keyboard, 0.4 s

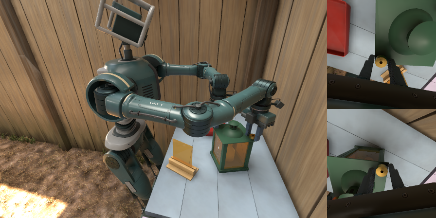R 348 418 536, 0 100 1, 39 1 -92, 33. L 226 418 643, 1 100 1, -12 1 -99, 33. Base. Camera 614, -3 45 89, 100 6 0

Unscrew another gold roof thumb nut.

R> s1 e48 L> e48
